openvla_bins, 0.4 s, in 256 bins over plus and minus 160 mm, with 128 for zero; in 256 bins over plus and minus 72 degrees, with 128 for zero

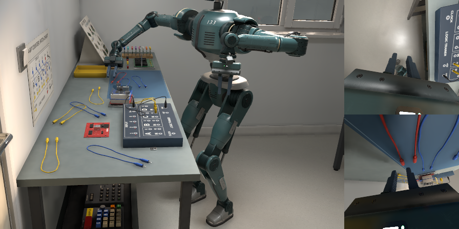R -365 -234 2185, -10 91 -41, 99 7 -8, 26. L 214 -94 1494, -7 98 21, -96 -12 26, 26. Base. Camera 628, 4 -93 -36

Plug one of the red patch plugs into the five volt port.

130 135 128 127 126 127 59 128 128 128 128 128 128 61 128 128 128
